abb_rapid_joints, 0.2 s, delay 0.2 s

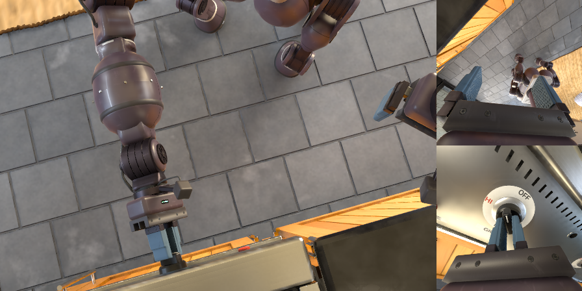R joints 76 11 -33 65 43 -2 117, 855 151 772, 70 71 2, 47 -49 74, 14. L joints -4 100 58 130 108 -98 48, 513 375 1005, 0 0 -100, 0 -100 0, 94. Torso joints 83. Camera 752 186 1605, -13 -6 -99, -49 87 1
T_ROB_R: MoveAbsJ [76.3,11.2,-33.2,64.6,42.9,-1.9,117.4], vmax, fine, tool0;
T_ROB_R: g_MoveTo 13.9;
T_ROB_L: MoveAbsJ [-3.9,99.7,57.9,130.3,107.7,-97.8,48.2], vmax, fine, tool0;
T_ROB_L: g_MoveTo 94.0;
Set_torso [82.9];

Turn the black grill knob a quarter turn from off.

T_ROB_R: MoveAbsJ [77.8,11.3,-34.9,63.0,24.3,-1.5,98.2], vmax, fine, tool0;
T_ROB_R: g_MoveTo 0.1;
T_ROB_L: MoveAbsJ [-4.0,99.6,57.9,130.1,107.6,-97.8,47.9], vmax, fine, tool0;
